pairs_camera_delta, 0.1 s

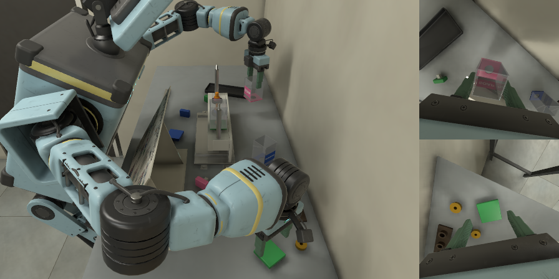R 153 247 707, 1 80 60, -80 36 -47, 78. L 182 -234 1181, 1 80 60, 42 55 -73, 57. Base. Camera 690, 0 -80 -60

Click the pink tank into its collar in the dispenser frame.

R: position x=+0 y=+0 z=+0 | L: position x=-24 y=-30 z=-35 rotation rx=+0.0 ry=+4.8 rz=+3.9 grip=-11 | base forward=+0 left=+0 turn_left=+0.0
